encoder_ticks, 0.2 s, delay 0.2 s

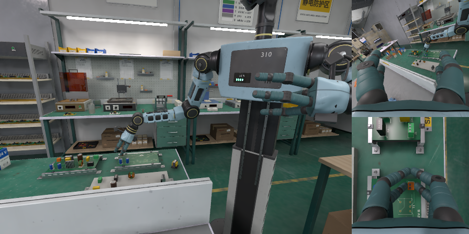R joints -13 19 40 83 22 -54 90, 348 -615 63, 40 -33 -86, -64 -77 0, 0, tips 19 -6 130, 19 7 131, -19 15 131, -19 -12 131. L joints 8 49 -8 120 128 -61 0, 404 100 453, 6 -100 -7, -90 -2 -43, 112, tips 19 66 131, 19 -66 131, -19 -66 131, -19 66 131. Torso joints 867. Base. Camera 826 175 500, -76 -60 -25, -62 78 2
1905,2259,2501,2992,2303,1431,3071,0,19,-6,130,19,7,131,-19,15,131,-19,-12,131,2140,2609,1953,3409,3501,1351,2047,112,19,66,131,19,-66,131,-19,-66,131,-19,66,131,867,0,0,2048

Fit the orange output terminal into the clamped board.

1906,2260,2498,2980,2308,1441,3062,0,19,-3,129,19,3,129,-19,10,130,-19,-8,130,2140,2609,1953,3409,3501,1351,2047,112,19,66,131,19,-66,131,-19,-66,131,-19,66,131,867,0,0,2048
